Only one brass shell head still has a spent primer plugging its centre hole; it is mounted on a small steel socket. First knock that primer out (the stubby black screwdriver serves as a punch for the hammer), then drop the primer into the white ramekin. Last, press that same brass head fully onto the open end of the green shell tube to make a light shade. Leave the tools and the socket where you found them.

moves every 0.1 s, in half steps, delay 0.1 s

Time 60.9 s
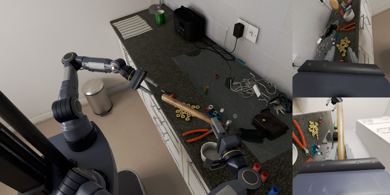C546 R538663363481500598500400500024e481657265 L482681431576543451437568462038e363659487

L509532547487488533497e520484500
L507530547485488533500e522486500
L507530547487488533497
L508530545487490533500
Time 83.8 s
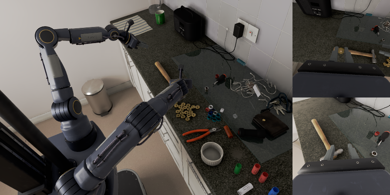C546 R520694457517555582598496482043e476629346 L473664509567567533544500410019e367602455

R531490469506534497500
R533488469506536497497
R531488471506534499500
R531488469508536499500
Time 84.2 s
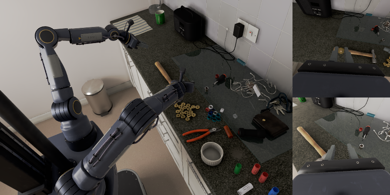C546 R527693451539551577590496457040e472623346 L473664509567567533544500410019e367602455

R531490467508536499500
R534490465506536497496
R537494470506536497500
R539504476506532499500e469506547
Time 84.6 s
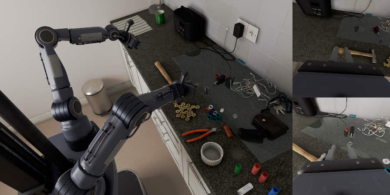C546 R534691444558546567576498435036e466619349 L473664509567567533544500410019e367602455

R543526496504522498500e487532551
R543542516502512498500
R536544520
R523530514
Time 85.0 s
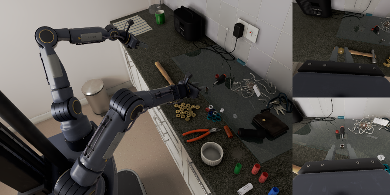C546 R543696444570544557563500423036e464625359 L473664509567567533544500410019e367602455

R509514507
hold
hold
hold
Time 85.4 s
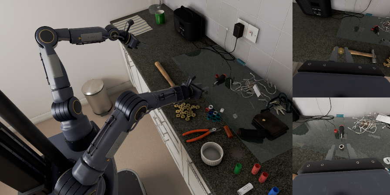C546 R547700446570544557563500422036e465630362 L473664509567567533544500410019e367602455

hold
R510510505500500500496
R519520514
R517526516
R511526509
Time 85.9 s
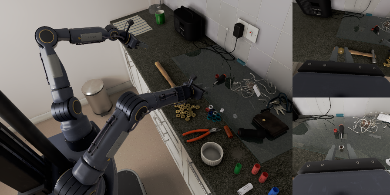C546 R549702448570544557563500422032e465634364 L473664509567567533544500410019e367602455

R508526503
R506522503
R502514500
hold
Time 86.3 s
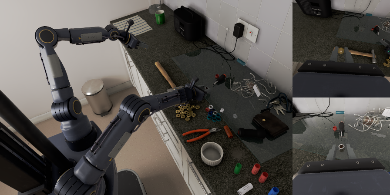C546 R551708450570544557563500422032e466641367 L473664509567567533544500410019e367602455

R500498496
R500498496500500502468
hold
R496498498
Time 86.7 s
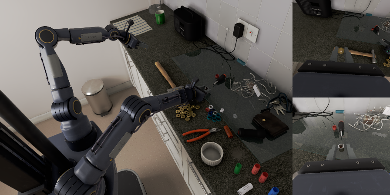C546 R552709450569544557563500422032e466641367 L473664509567567533544500410019e367602455

hold
hold
hold
hold
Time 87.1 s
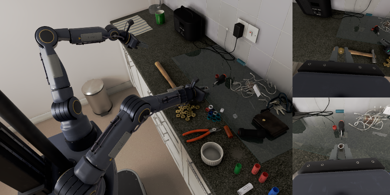C546 R551709450569545557563500422019e466641367 L473664509567567533544500410019e367602455

hold
R497496494498500504500
R495488491495500506500
R493488493493500507500
R493488493493500509500
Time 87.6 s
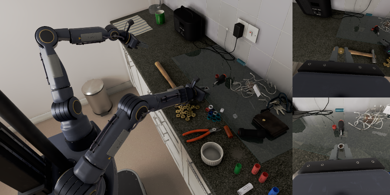C546 R551708450568547556563500423018e463640370 L473664509567567533544500410019e367602455

R490482497493500507500
R493488491491500507500
R495494491489498505500
R495498491477484488500
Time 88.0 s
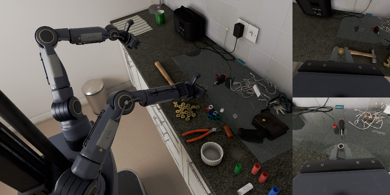C546 R550706449565555553564500423018e450644380 L473664509567567533544500410019e367602455

R496498496463466470500
R498498496454458461500
R500496496450456459500
R498498498448452457500
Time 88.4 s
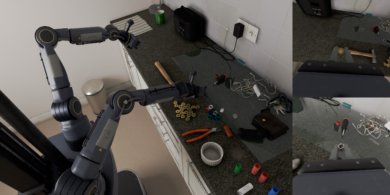C546 R549706449564557552575470441018e450643380 L473664509567567533544500410019e367602455

R498498498444450454500
R500498496441446452500
R498498498439444450500
R498498496435442447500
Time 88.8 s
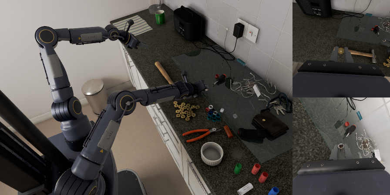C546 R549706449564557552570429492018e453641378 L473664509567567533544500410019e367602455

R498498496433442447500
R498496498435442447500
R498498498439442450500
R498498496441446452500
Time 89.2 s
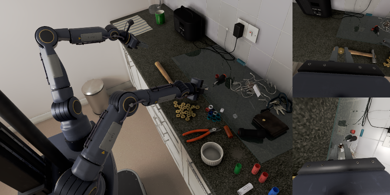C546 R549706449564557552527421554018e455639375 L473664509567567533544500410019e367602455

R500498496442448452500
R498496498444450454500
R498498498450454457500
R498498498452456459500
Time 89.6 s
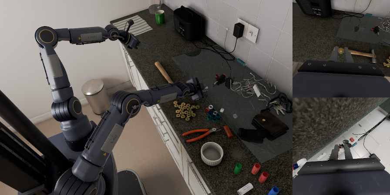C546 R549706449564557552474452584018e457638373 L473664509567567533544500410019e367602455

R498498498457462466500
R498496498474478479500
hold
hold
